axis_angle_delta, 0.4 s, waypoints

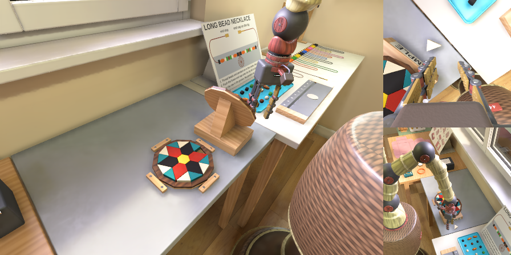R 406 84 826, 0 0 -100, -29 -96 0, 48. Camera 7 527 1202, 69 -33 -64, -39 -92 5

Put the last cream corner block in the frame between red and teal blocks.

position: 4.7 1.7 -0.9; rotation: -0.01 -0.01 -1.00 11.9
